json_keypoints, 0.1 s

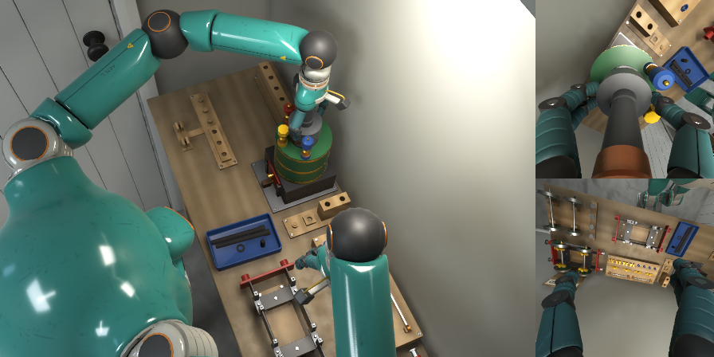R 295 -302 405, 1 -1 -100, 0 100 -1, 126, tips 0 -75 146, 12 74 147, -12 74 147. L 548 60 250, -1 1 -100, -94 -34 1, 67, tips 0 43 145, 12 -41 147, -12 -42 146. Base. Camera 30 -445 1277, 31 38 -87, 80 -61 2
{"right": {"points": [293.7, -301.8, 524.8, 294.6, -375.5, 405.2, 294.5, -229.4, 404.5], "thumb": [0.0, -74.9, 145.6], "index": [11.5, 73.7, 146.7], "middle": [-11.5, 73.7, 146.7]}, "left": {"points": [549.2, 58.7, 369.8, 507.1, 45.0, 250.0, 588.9, 74.9, 249.5], "thumb": [0.0, 42.7, 145.3], "index": [11.5, -40.7, 146.5], "middle": [-11.5, -42.5, 146.5]}, "base": [0.0, 0.0, 0.000]}

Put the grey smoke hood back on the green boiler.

{"right": {"points": [293.7, -301.8, 524.8, 294.6, -375.5, 405.1, 294.5, -229.4, 404.4], "index": [11.5, 73.6, 146.8], "middle": [-11.5, 73.6, 146.8]}, "left": {"points": [549.7, 58.3, 357.1, 514.5, 47.2, 237.3, 582.5, 71.9, 236.9], "thumb": [0.0, 13.0, 139.4], "index": [11.5, -16.9, 142.5], "middle": [-11.5, -19.0, 143.2]}}
